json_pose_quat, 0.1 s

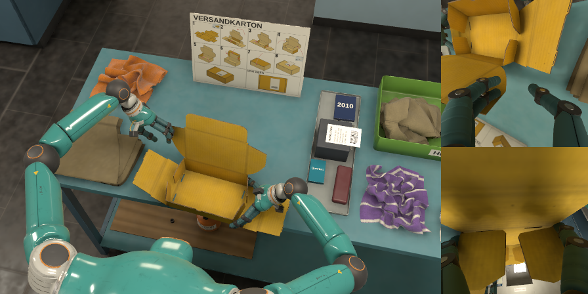R 453 -113 816, -3 74 -68, -100 0 5, 126, tips 0 -89 135, 12 73 147, -12 85 138. L 578 173 946, -2 -44 -90, 4 90 -44, 46, tips 0 32 146, 12 -31 146, -12 -31 146. Base. Camera -241 -281 2287, 52 16 -84, 22 -97 -5
{"right": {"position": [0.453, -0.113, 0.816], "rotation": [0.268, -0.639, 0.656, 0.300], "gripper": 0.126, "thumb": [0.000, -0.089, 0.135], "index": [0.012, 0.073, 0.147], "middle": [-0.012, 0.085, 0.138]}, "left": {"position": [0.578, 0.173, 0.946], "rotation": [0.006, -0.023, -0.974, 0.226], "gripper": 0.046, "thumb": [0.000, 0.032, 0.146], "index": [0.012, -0.031, 0.146], "middle": [-0.012, -0.031, 0.146]}, "base": [0.000, 0.000, 0.000]}

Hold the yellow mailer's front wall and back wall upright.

{"right": {"position": [0.452, -0.112, 0.814], "rotation": [0.271, -0.646, 0.650, 0.294], "thumb": [0.000, -0.072, 0.144], "index": [0.012, 0.036, 0.153]}, "left": {"position": [0.535, 0.190, 0.959], "rotation": [0.007, -0.021, -0.974, 0.226], "index": [0.012, -0.032, 0.147]}}
